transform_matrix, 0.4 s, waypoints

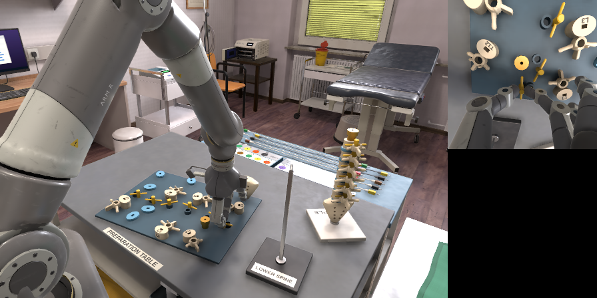R 536 190 834, 5 4 -100, 80 59 6, 7, tips 0 -18 175, 30 107 170, 0 13 177, -30 108 170. Base. Camera 111 -409 1405, 52 74 -43, 82 -57 1
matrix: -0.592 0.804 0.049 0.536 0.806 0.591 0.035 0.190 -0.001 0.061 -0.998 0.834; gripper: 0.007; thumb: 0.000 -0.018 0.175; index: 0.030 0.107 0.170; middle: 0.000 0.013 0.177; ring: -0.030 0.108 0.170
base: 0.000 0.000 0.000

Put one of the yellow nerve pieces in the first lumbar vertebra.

matrix: -0.431 0.900 0.057 0.549 0.902 0.430 0.026 0.202 -0.001 0.063 -0.998 0.864; gripper: 0.000; thumb: 0.000 -0.012 0.173; index: 0.030 0.096 0.176; middle: 0.000 0.003 0.173; ring: -0.030 0.100 0.174
